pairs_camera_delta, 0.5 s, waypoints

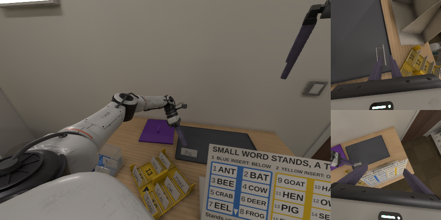R 348 -69 259, 27 64 72, 75 33 -57, 128. L 111 187 696, 40 91 1, -23 12 -97, 24. Base. Camera 589, 0 -87 -50

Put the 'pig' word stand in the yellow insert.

L: position x=+22 y=+51 z=+6 rotation rx=+0.5 ry=-0.3 rz=+0.4 | base forward=+0 left=+0 turn_left=+0.0
